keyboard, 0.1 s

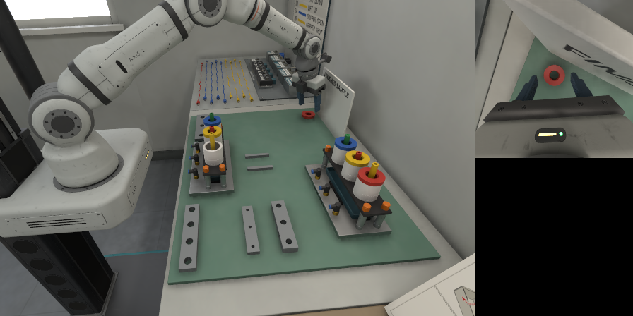R 256 418 890, 20 97 14, 59 0 -81, 67. Base. Camera 1302, -2 59 80, 100 3 0

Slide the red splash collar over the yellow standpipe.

> a1 f9 w1
